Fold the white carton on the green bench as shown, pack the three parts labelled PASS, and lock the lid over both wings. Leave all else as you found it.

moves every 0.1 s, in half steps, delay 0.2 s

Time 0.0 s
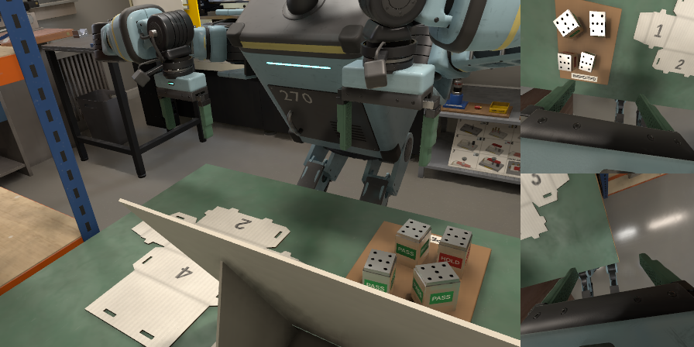C528 R448583469500600499421500561110e397541527 L536569393500600500421500561110e610531401

hold
R499502492500506500500
R497506479500518500500
R495512462500532500500
R494518445500544500500
R492520438500550500500
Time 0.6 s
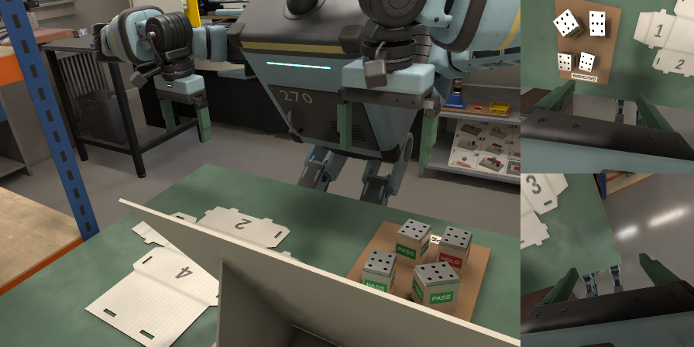C528 R447585463500600500432500574110e398542524 L536569393500600500421500561110e610531401

R491520437500552500500
R492520438500552500500
R492520435499552502500e520498462
R492520435499552502500
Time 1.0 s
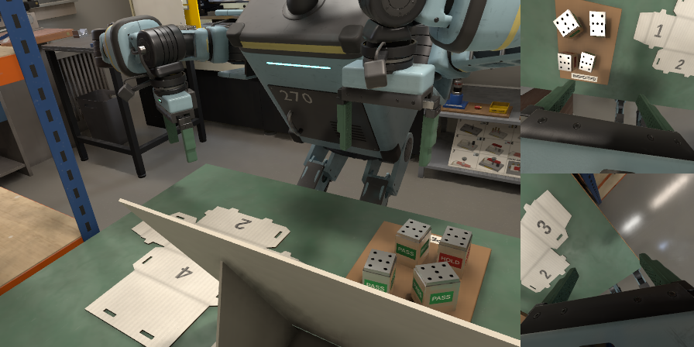C528 R445589450500600500466500594110e402543514 L536569393500600500421500561110e610531401

R492520435499552502500
R493522437498550499500
R493520437498550499500
R492520438499552502500
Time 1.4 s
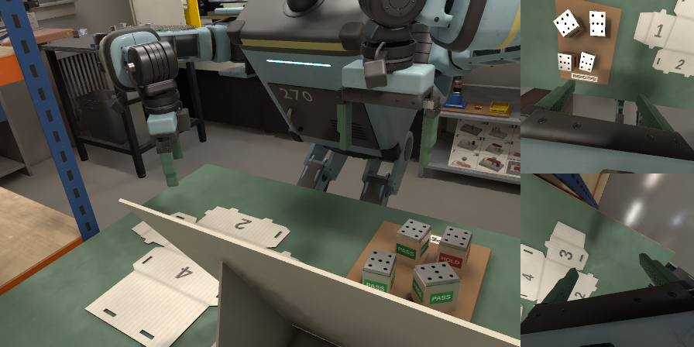C528 R443593437500600500500500600110e407544505 L536569393500600500420500561110e610531401

R492518435499552502500
R492518438499548502500e535502456
R493518444500546500500
R494512455500536500500
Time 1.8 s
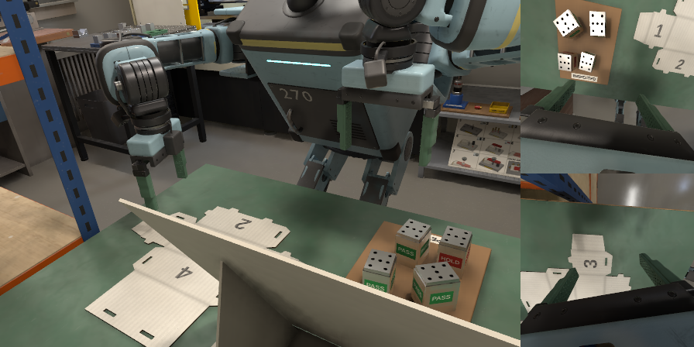C528 R442598424500600500538500593110e414546496 L536569393500600500421500561110e610531401

R496506471499522502500
R499506486499512502500
hold
R498500499
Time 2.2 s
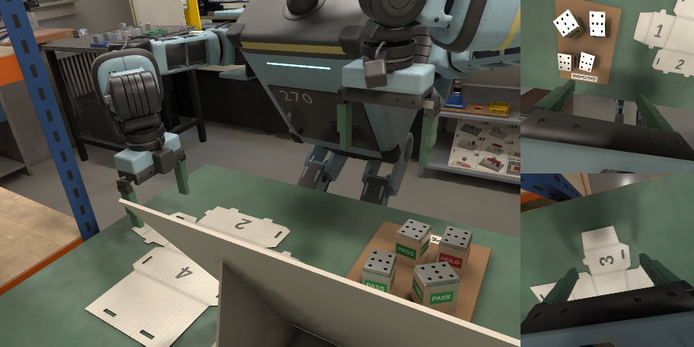C528 R441600417500600501555500583110e419547490 L536569393500600500421500561110e610531401

hold
hold
R498518499
R497548500
R497556500
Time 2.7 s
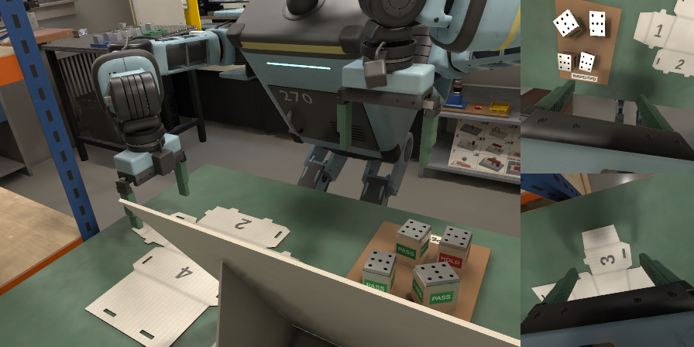C528 R441601416500600500555500583110e419548490 L536569393500600500421500561110e610531401

R498542499
R500524500
R502514501
R500510500
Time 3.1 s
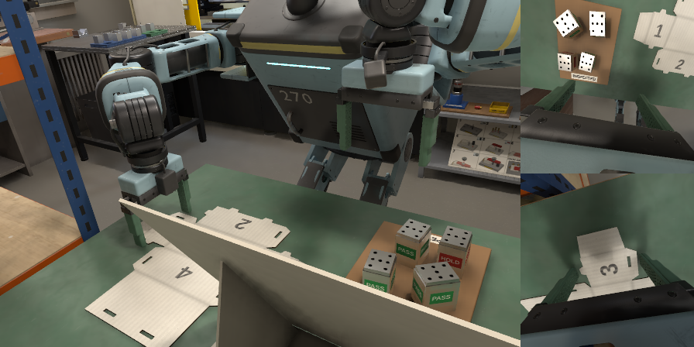C528 R440610416500600500555500583110e418553490 L536569393500600500421500561110e610531401

R500510500500500500486
hold
hold
hold
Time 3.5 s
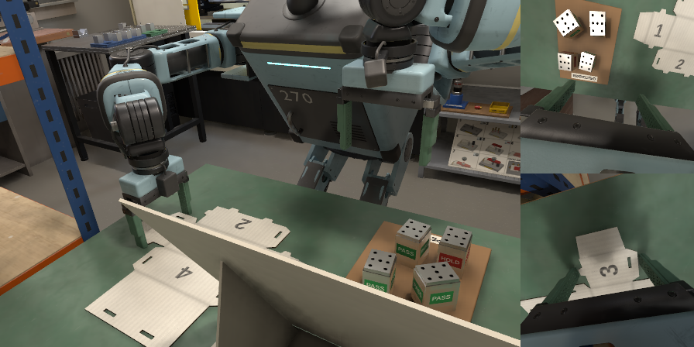C528 R440610416500600500555500583102e418553491 L536569393500600500421500561110e610531401

hold
R500510500500500500493
R500510500500500500504
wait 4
R500486500e500486500 L476494501
R497464503498500496500e491478511 L452486501
R489452519487502481500e458484543 L431478501
R480456538476504466500 L421474504
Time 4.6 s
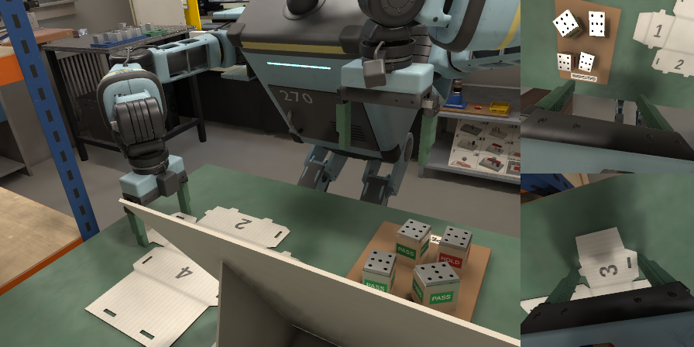C528 R440608416500600500555500583102e418551491 L532568393500600500420500561110e605529400

R473458548470504458500 L435480505
R473458548471504457500 L461488503
R475456547471504457500 L484496500500500500500
R477456546471502457500 L496498499
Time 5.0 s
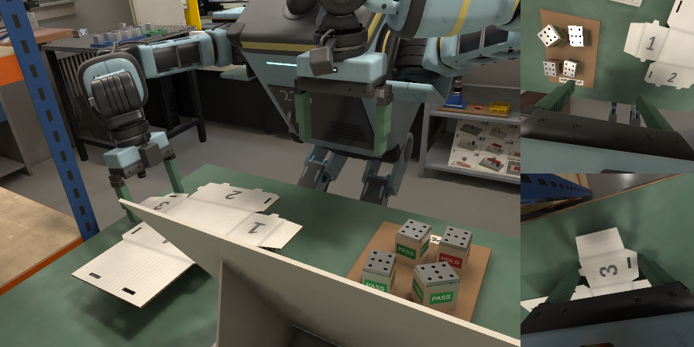C528 R435599424523595481557502582102e402554512 L518564394500600500421500561110e593524397

R474458543472502458500
R475462539476504464500 L500500500
R484472528484502473500
R490484518490500484500
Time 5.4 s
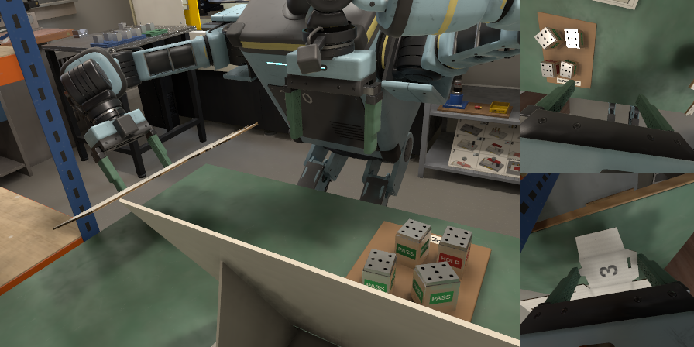C528 R430589434549578462560501580102e395561533 L517563394500600500421500561110e592524397

R496494507495500493500
R499498502
hold
hold
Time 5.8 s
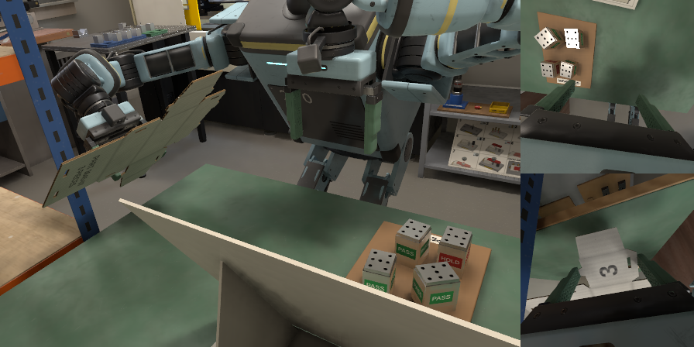C528 R428586438557570456560501580102e394563538 L517563394500600500421500561110e592524397

B498502501
B491508503
B480516506
R506496502500500500500 B471523509
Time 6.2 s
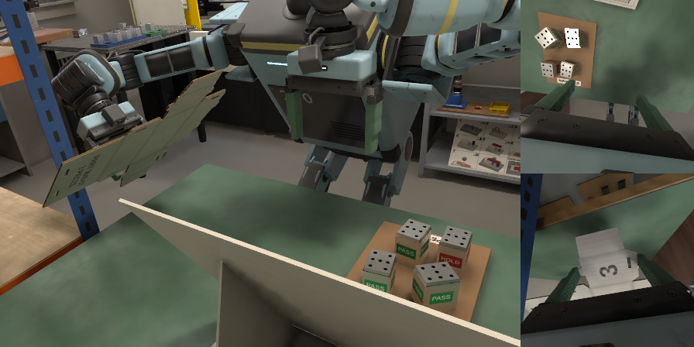C528 R430587437557570457560501580102e396563537 L519563394501600500420500560110e594524398

B465528511
B462530512
B463529511
B467526510
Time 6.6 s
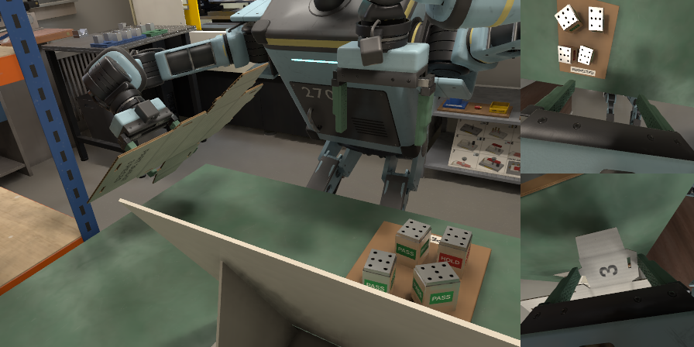C528 R451586439558570459557501582102e414563537 L541563398500600500418500558110e616524404

B474521509
B483514506
B493506502
hold
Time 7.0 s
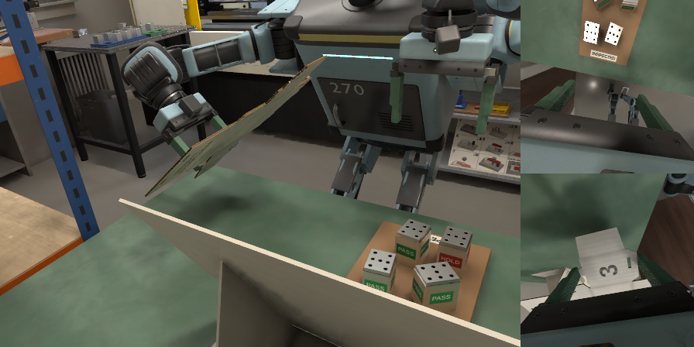C528 R469586440559570460555501583102e428563538 L560563402500600500417500556110e634524410

hold
hold
hold
hold
